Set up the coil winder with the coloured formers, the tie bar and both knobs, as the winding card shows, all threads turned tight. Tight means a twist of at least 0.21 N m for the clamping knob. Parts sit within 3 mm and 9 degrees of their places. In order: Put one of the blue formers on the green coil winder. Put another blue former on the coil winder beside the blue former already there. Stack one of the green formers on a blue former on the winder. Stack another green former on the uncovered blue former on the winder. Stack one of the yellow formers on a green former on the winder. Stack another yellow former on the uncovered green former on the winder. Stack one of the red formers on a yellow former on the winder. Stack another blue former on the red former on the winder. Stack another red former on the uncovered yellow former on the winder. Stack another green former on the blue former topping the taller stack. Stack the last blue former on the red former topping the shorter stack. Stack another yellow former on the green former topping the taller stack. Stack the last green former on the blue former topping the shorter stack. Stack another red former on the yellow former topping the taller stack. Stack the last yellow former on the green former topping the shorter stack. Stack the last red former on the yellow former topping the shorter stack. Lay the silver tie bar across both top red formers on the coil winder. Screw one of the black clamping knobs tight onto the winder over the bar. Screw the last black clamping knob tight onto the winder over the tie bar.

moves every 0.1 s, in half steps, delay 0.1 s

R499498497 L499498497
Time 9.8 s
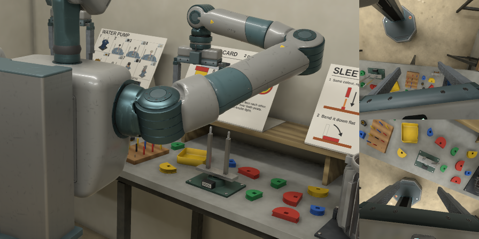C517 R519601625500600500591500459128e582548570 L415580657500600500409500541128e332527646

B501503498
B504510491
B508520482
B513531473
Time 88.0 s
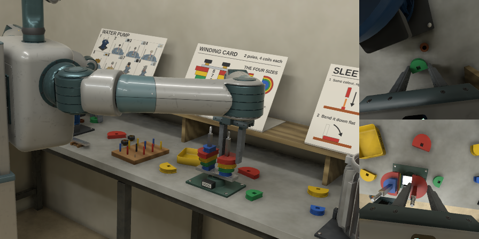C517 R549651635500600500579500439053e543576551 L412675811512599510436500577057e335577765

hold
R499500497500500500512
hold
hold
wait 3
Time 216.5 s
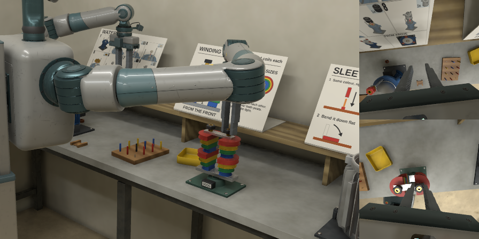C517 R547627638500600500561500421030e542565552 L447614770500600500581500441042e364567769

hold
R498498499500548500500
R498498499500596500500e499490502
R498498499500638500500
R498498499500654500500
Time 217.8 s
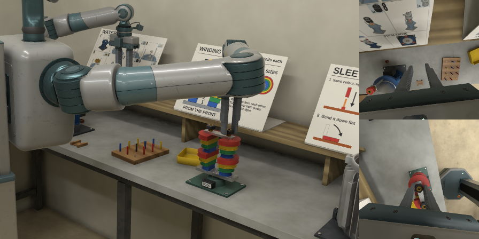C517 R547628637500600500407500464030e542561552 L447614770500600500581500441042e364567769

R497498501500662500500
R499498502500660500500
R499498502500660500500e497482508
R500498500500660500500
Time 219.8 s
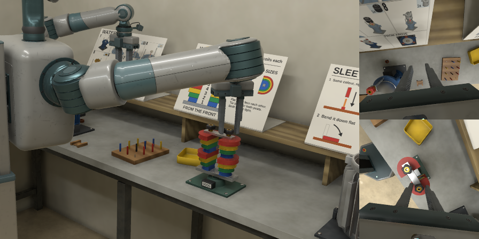C517 R547628638500600500598500522042e540552553 L447614770500600500581500441042e364567769

R499498497500404500500e502508504
R499498497500364500500
R499498497500348500500
R498498499500344500500
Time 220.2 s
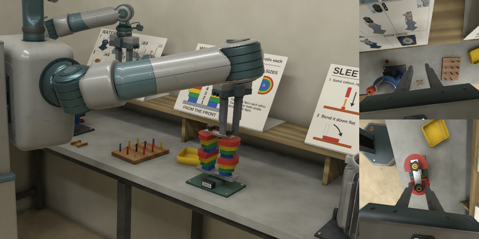C517 R547628638500600500577500564042e540552553 L447614770500600500581500441042e364567769

R498500499500342500500e505518503
R498500499500340500500
R498498499500340500500
R499498497500340500500e503516502
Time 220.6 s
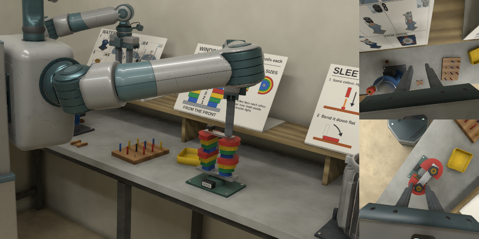C517 R547628638500600500504500600042e541555553 L447614770500600500581500441042e364567769

R499498497500340500500
R499498497502340501500
R498498499502340501500e503516502
R498500499500342500500
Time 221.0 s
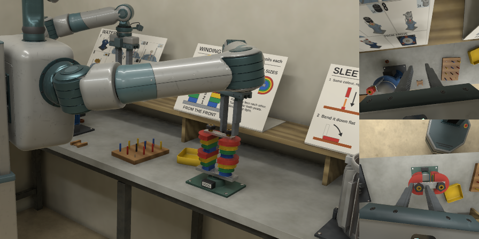C517 R547627638500600500427500569042e541558553 L447614770500600500581500441042e364567769

R498500499500342500500
R498498499500340500500e503512507
R498498499500340500500
R499498497500340500500
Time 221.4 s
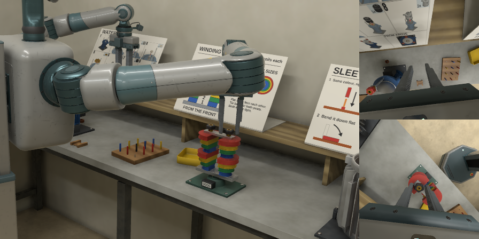C517 R547628638500600500400500491042e542560553 L447614770500600500581500441042e364567769

R499498497500340500500e502512504
R499498497500340500500
R499498497500340500500
R498498499500340500500
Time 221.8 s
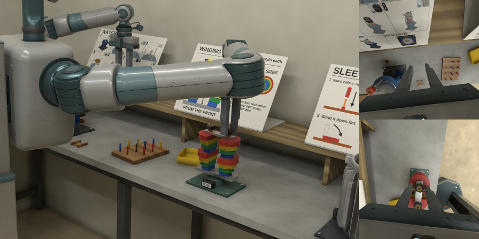C517 R547628638500600500441500419042e542562552 L447614770500600500581500441042e364567769

R498500499500340500500e502510504
R499500497500342500500
R499498497500348500500
R498498496500388500500
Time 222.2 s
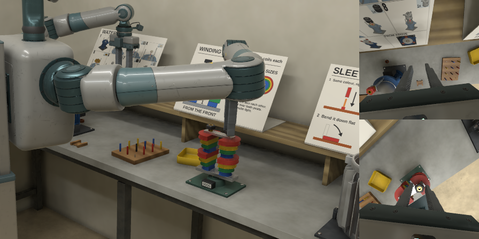C517 R547628638500600500521500402042e542563552 L447614770500600500581500441042e364567769

R498498499500434500460
R498498499500472500460
R498498499500490500470
hold
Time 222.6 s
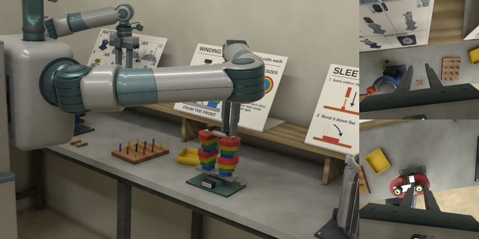C517 R547628638500600500557500418030e542565552 L447614770500600500581500441042e364567769

hold
hold
R498498499500546500500
R498498499500590500500e500492504
R498498499500628500500
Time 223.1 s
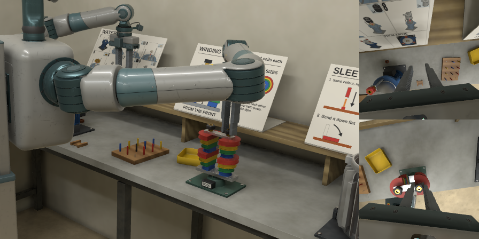C517 R547628638500600500554500416030e542565552 L447614770500600500581500441042e364567769

R498498499500644500500
R498498499500648500500e499488506
R498498499500650500500
R498498499500652500500
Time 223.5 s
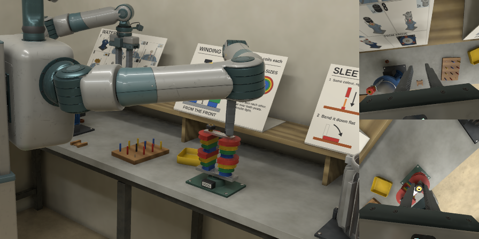C517 R547628637500600500487500401030e542563552 L447614770500600500581500441042e364567769

R498498499500652500500
R498498499500652500500e499486506
R497498501500652500500
R497498501500652500500
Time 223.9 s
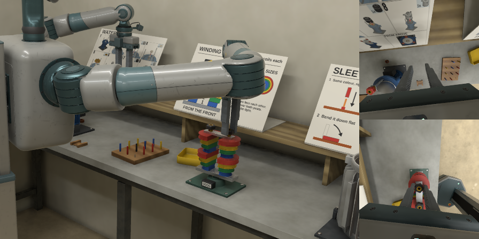C517 R547628637500600500420500441030e542562552 L447614770500600500581500441042e364567769

R497498501500652500500
R498498499500652500500e499488506
R498498499500652500500
R498498499500652500500
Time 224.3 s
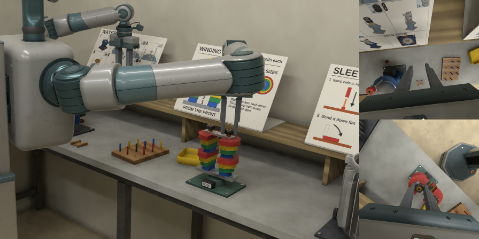C517 R547628637500600500401500517030e542560552 L447614770500600500581500441042e364567769

R500498500500652500500
R500498500500654500500e497482508
R498498499500648500500
R497498498500610500500
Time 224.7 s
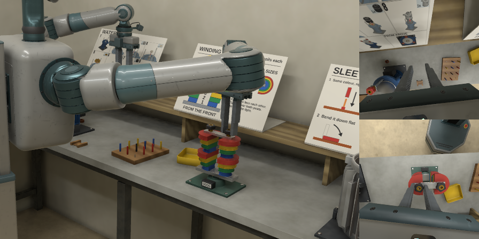C517 R547628638500600500443500582032e541558552 L447614770500600500581500441042e364567769

R496498500500566500500
hold
hold
hold
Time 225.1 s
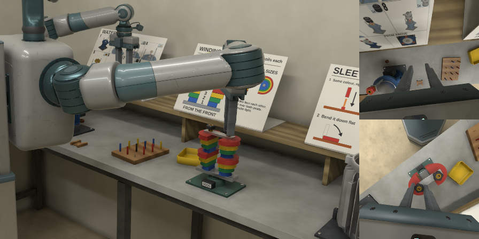C517 R547628637500600500486500599031e541556552 L447614770500600500581500441042e364567769

hold
R498498499500502500512
hold
hold
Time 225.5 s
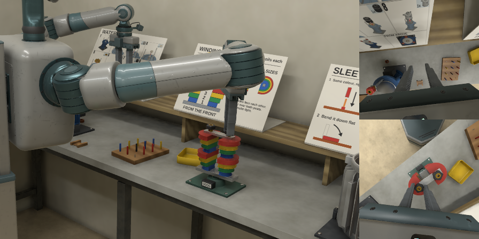C517 R547628638500600500487500599043e541556553 L447614770500600500581500441042e364567769

hold
R499496497
R499480497
R498460492
R492440474
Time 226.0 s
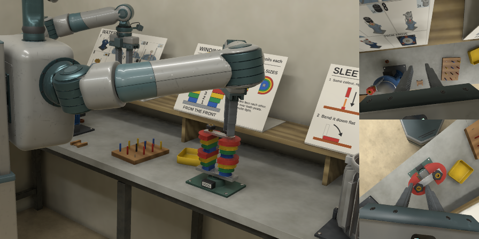C517 R547627638500600500488500599042e541556553 L447614770500600500581500441042e364567769

R486430447
R476440413
R470458385
R464474367500500500500
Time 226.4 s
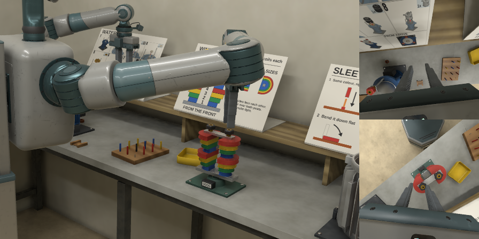C517 R545618632500600500488500599042e539552546 L447614771500600500581500441042e364567769

R463482362
R464484367e458516378
R468488377
R471492395
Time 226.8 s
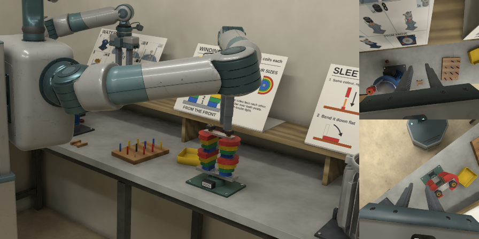C517 R540615612501600501488499599042e534555526 L447614770500600500581500441042e364567769

R476496413
R482500435
R486500454
R491500473
